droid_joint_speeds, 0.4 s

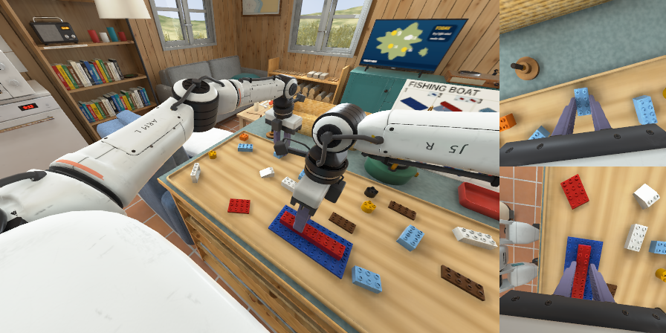R joints 110 -2 -106 85 -68 76 -6, 403 79 52, 0 1 -100, 100 -4 0, 32. L joints 96 22 -108 36 106 -77 5, 676 283 27, 14 -2 -99, -15 -99 0, 30. Torso joints 274. Base. Camera 138 50 432, 61 45 -65, 59 -80 0

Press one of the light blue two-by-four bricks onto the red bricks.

[0.04, 0.43, -0.06, 0.10, -0.01, 0.06, -0.15, 0.39, 0.26, 0.17, -0.16, 0.57, 0.07, 0.01, 0.36, 0.88, 0.001, 0.000, 0.000, 0.000]
